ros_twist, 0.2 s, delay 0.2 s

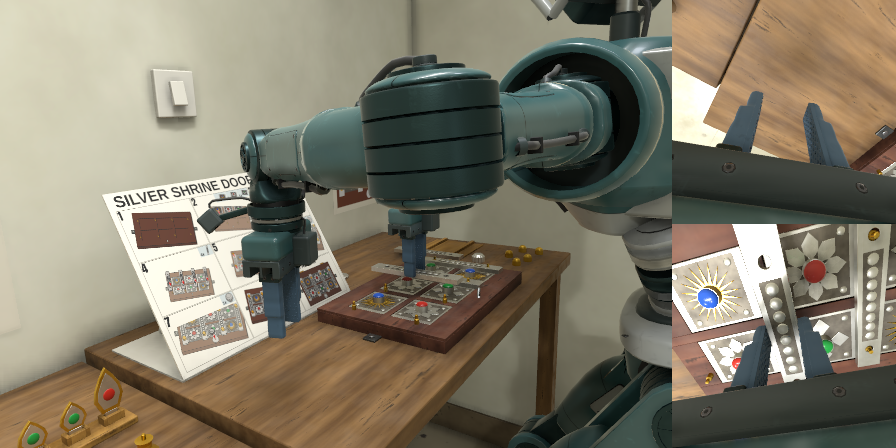R 346 39 78, 0 -1 -100, 0 -100 1, 27. L 330 410 113, 0 0 -100, 34 -94 0, 40. Base. Camera -88 834 359, 60 -77 -21, -80 -60 -5

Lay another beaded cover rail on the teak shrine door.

right_twist: {linear: {x: 0.002, y: 0.006, z: -0.005}, angular: {x: 0.00, y: 0.00, z: 0.00}}
right_gripper: {position: 0.000}
left_twist: {linear: {x: 0.000, y: 0.000, z: 0.000}, angular: {x: 0.00, y: 0.00, z: 0.00}}
left_gripper: {position: 0.040}
cmd_vel: {linear: {x: 0.000, y: 0.000}, angular: {z: 0.00}}
